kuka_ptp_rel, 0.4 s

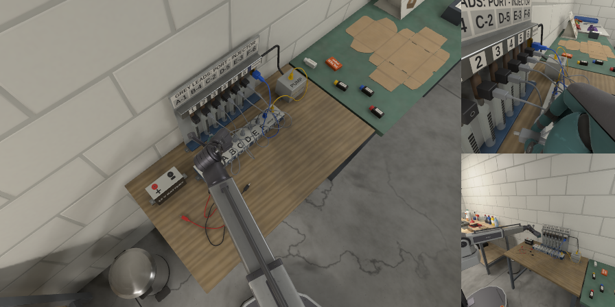R joints 4 87 233 -35 -53 98, 899 -133 1000, 52 12 -85, 21 -98 -1, 0, tips 17 38 120, 17 62 122, 7 32 70, -8 28 64, -17 31 57. Torso joints 696. Base. Camera 411 50 1949, 38 -20 -90, -50 -87 -2

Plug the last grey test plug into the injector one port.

PTP_REL {A1 0.01, A2 -0.10, A3 1.9, A4 -0.03, A5 -0.07, A6 -0.07}
SET_base({forward 30.3, left 6.8, turn_left -0.01})
